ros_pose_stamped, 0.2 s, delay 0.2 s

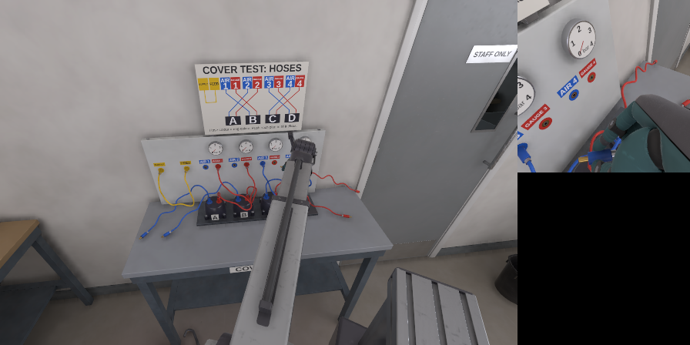R 245 -712 1130, 71 -11 -69, -51 -76 -40, 0, tips 11 38 122, 21 59 122, 7 32 70, -8 29 64, -17 29 64. Base. Head -64 35. Camera -10 90 1696, 35 -74 -58, -90 -43 0
pose: {position: {x: 0.2452, y: -0.7124, z: 1.1302}, orientation: {x: -0.857, y: 0.334, z: -0.383, w: 0.084}}
gripper: {position: 0.0000}
thumb: {thumb_x: 0.0114, thumb_y: 0.0384, thumb_z: 0.1219}
index: {index_x: 0.0208, index_y: 0.0586, index_z: 0.1218}
middle: {middle_x: 0.0070, middle_y: 0.0322, middle_z: 0.0702}
ring: {ring_x: -0.0075, ring_y: 0.0289, ring_z: 0.0640}
little: {little_x: -0.0172, little_y: 0.0290, little_z: 0.0640}
base: {forward: 0.0000, left: 0.0000, turn_left: 0.000}
head: {pan: -1.123, tilt: 0.615}

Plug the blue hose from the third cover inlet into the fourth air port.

pose: {position: {x: 0.2285, y: -0.7909, z: 1.0913}, orientation: {x: -0.784, y: 0.472, z: -0.400, w: 0.060}}
gripper: {position: 0.0005}
thumb: {thumb_x: 0.0174, thumb_y: 0.0590, thumb_z: 0.1129}
index: {index_x: 0.0194, index_y: 0.0413, index_z: 0.1155}
middle: {middle_x: 0.0070, middle_y: 0.0324, middle_z: 0.0708}
ring: {ring_x: -0.0082, ring_y: 0.0287, ring_z: 0.0629}
little: {little_x: -0.0154, little_y: 0.0295, little_z: 0.0646}
base: {forward: 0.0001, left: 0.0000, turn_left: 0.000}
